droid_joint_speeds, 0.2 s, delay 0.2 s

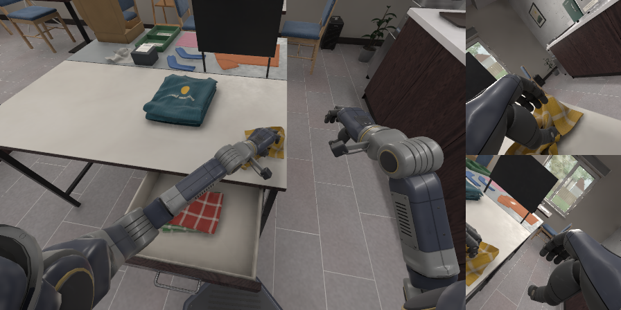R joints 67 39 -62 117 32 -64 11, 539 -247 1022, 46 7 -88, 87 12 47, 52, tips 15 13 125, 21 81 125, 4 80 125, -13 81 122, -28 83 109. L joints 13 33 -59 79 14 -27 15, 588 -95 876, 43 -33 -84, -66 52 -54, 41, tips 15 -19 124, 21 -75 125, 4 -74 125, -12 -76 122, -28 -78 109. Torso joints 576. Base. Head 5 52. Camera 108 5 1430, 61 5 -79, 9 -100 0

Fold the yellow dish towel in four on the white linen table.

[0.00, 0.00, 0.00, 0.00, 0.00, 0.00, 0.00, 0.46, 0.000, 0.000, 0.000, 0.000, 0.000, 0.000, 0.000, 0.000, 0.000, 0.000, 0.000, 0.000, 0.000, 0.000, 0.000, -0.02, -0.02, -0.01, -0.14, 0.00, 0.14, -0.02, 0.58, 0.000, 0.000, 0.000, 0.000, 0.000, 0.000, 0.000, 0.000, 0.000, 0.000, 0.000, 0.000, 0.000, 0.000, 0.000, 0.000, 0.000, 0.000, 0.00, 0.00, 0.00]
